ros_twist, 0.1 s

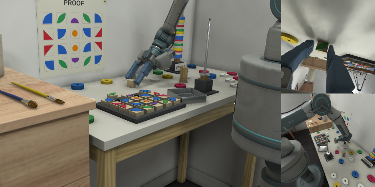R 625 -32 28, 8 70 -71, -99 11 0, 42. Base. Camera -150 1013 348, 56 -78 -28, -80 -59 4

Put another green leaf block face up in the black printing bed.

twist: {linear: {x: -0.002, y: 0.001, z: -0.004}, angular: {x: 0.00, y: 0.00, z: 0.00}}
gripper: {position: 0.002}
cmd_vel: {linear: {x: 0.000, y: 0.000}, angular: {z: 0.00}}
